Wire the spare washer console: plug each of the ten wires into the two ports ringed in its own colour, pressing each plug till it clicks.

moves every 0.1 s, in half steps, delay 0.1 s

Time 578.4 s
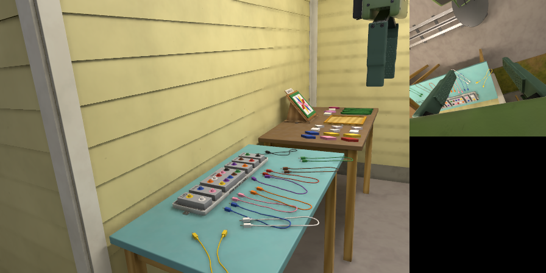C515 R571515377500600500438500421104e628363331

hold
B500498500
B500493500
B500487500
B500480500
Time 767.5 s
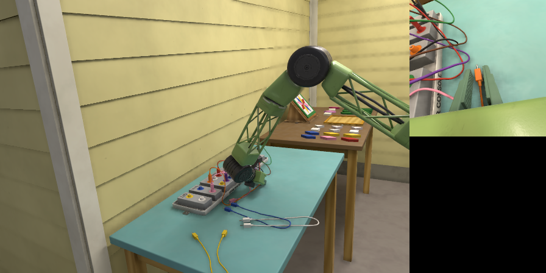C515 R553644567551557565579500439022e581514494

hold
hold
hold
hold
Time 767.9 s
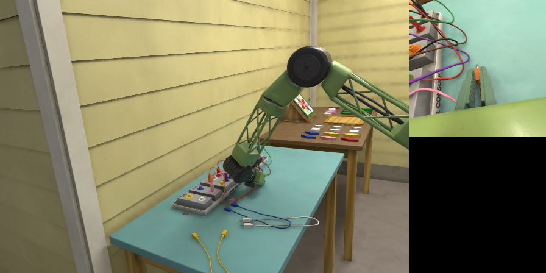C515 R554644567550557565579500439011e581514494

hold
hold
hold
R500468500499502503500
R500436500498504504500
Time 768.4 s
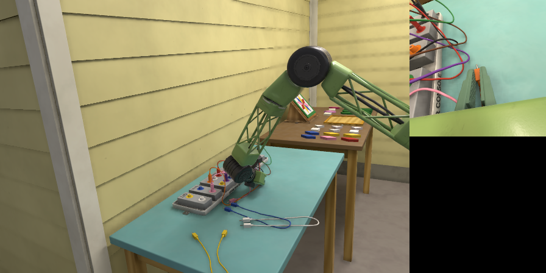C515 R553643567550557565579500438011e582512494

R502416496483508499500
R501416497465510494500
R502412499452510495500
R499414503446508501500
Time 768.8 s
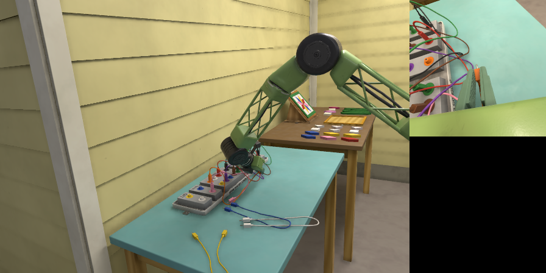C515 R554625566555567550575488435011e593501494

R492424517443506508500
R484436534440502514500
R475458554440496521500
R470478564443492526500
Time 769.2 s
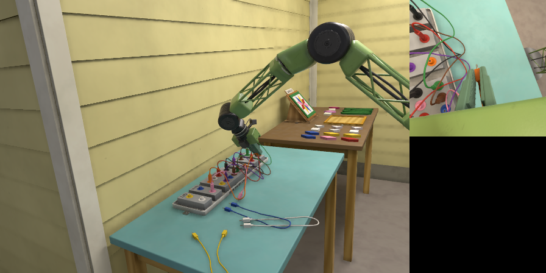C515 R551609571549586516575467443011e602499505

R467492571445488533500
R465498572448484538500
R465500572450478544500
R466510569452474547500
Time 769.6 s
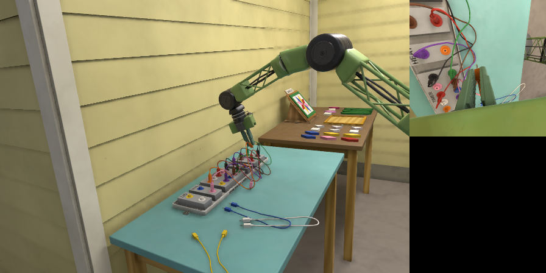C515 R544606586526595483589470466011e607509524

R469530560455474548500
R474552545456474547500
R484572527463480535500
R493582511473488522500
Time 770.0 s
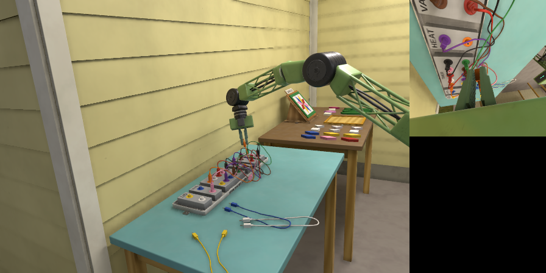C515 R538613597500589455600495491011e609527543

R497574499484494508500
R502556499493498500500
R502530499
R501512502499502498500
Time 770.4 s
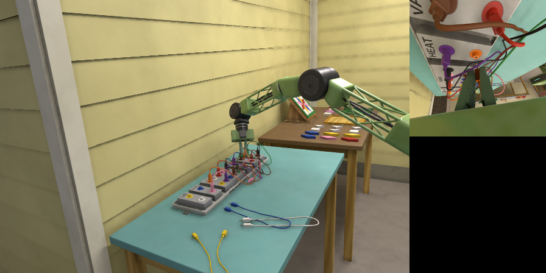C515 R537627598497584446600500495011e608536548

R500502500
R500502500500500500500
hold
hold
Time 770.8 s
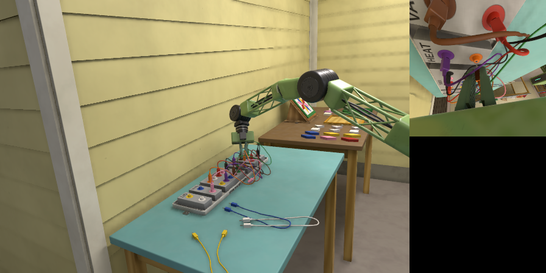C515 R537628598497584445600500495011e608536548

hold
hold
R500504500
R500510500
R500514500
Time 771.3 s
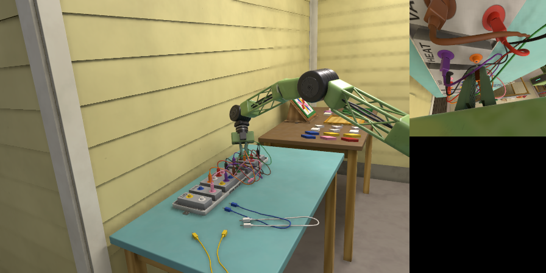C515 R537629598497584446600500495011e608536548

R500514500
R500516500
R500520500
R500522500
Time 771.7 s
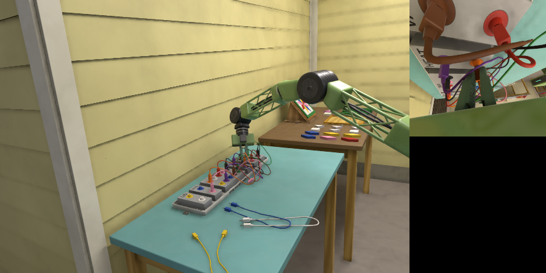C515 R537632598497584445600500495011e607538549

R500522500
R500528500
R500528500
hold
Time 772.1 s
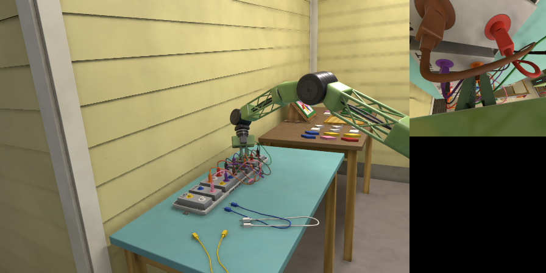C515 R537633598497583444600500495011e607539550

hold
hold
R500512500
R500498500
R500496500
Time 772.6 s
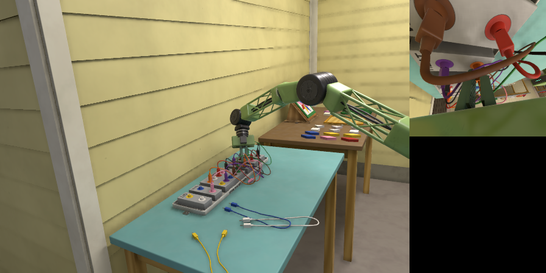C515 R537633598497583444600500495011e607539549

hold
hold
R500500500
hold
hold
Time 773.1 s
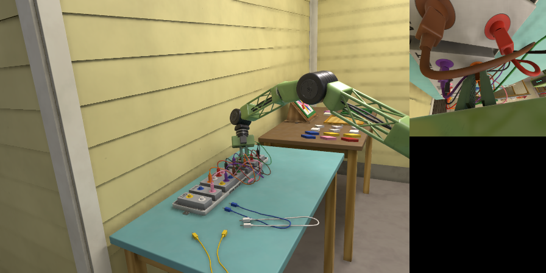C515 R537633598497584445600500495011e607538549

hold
R500500500500500500511
hold
hold
hold
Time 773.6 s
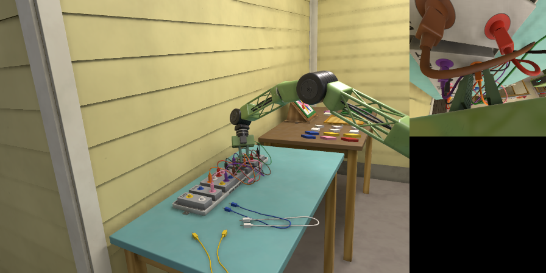C515 R537633598497584445600500495022e607538549

R500490504501500502500
R500462514505500504500
R499434524511500507500
R499420524525500510500
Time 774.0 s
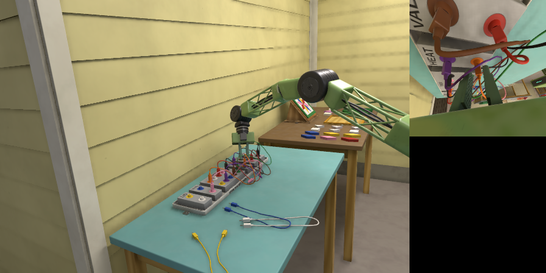C515 R537625601495586449600503495022e609534548

R501422521537496510500
R504430510547490510500
R506452501550488508500
R513462487548484505500
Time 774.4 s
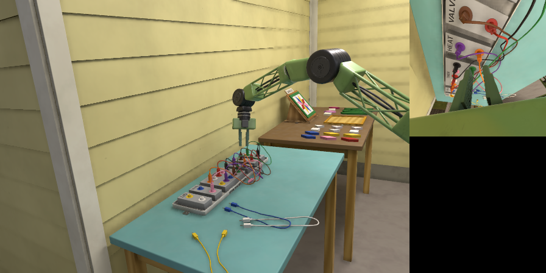C515 R538611603490597478599511503022e615511534

R517472478545482504500
R520484471541480505500
R522488467538476504500
R521496466537474505500
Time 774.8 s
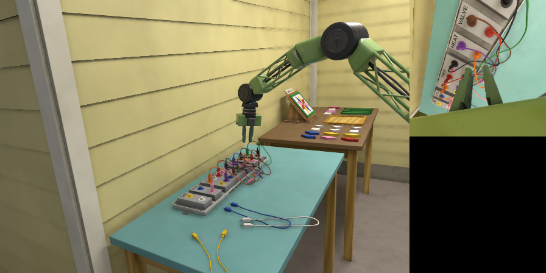C515 R542607597488599508597510522022e621493517

R522496464537472505500
R522498464537470505500
R521500463535468506500
R522498460533466510500
